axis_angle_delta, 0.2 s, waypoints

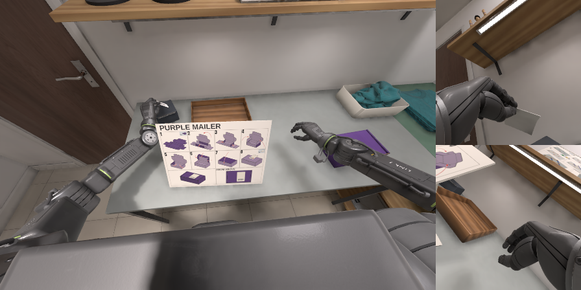R 469 -380 152, 47 17 -86, 81 29 50, 14, tips 13 26 105, 18 52 105, 3 53 105, -11 53 102, -23 55 92. L 683 225 184, 90 -14 -41, -43 -19 -88, 0, tips 12 -33 104, 20 -40 105, 6 -45 105, -8 -35 51, -18 -34 46. Base. Head -6 57. Camera 122 -8 661, 53 -5 -84, -10 -100 0

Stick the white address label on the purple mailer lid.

right position: 0.0 0.0 0.0; gripper: 1.3; thumb: 0.0 0.0 0.0; index: 0.0 0.0 0.0; middle: 0.0 0.0 0.0; ring: 0.0 0.0 0.0
left position: -1.1 4.1 4.3; rotation: -0.19 0.97 -0.17 0.3; thumb: 0.0 -0.3 -0.1; index: 0.0 0.1 -0.1; middle: 0.0 0.1 0.0; ring: 0.0 0.0 0.0; little: 0.0 0.0 0.0
base: 0.0 0.1 0.0
head: 0.2 -0.2
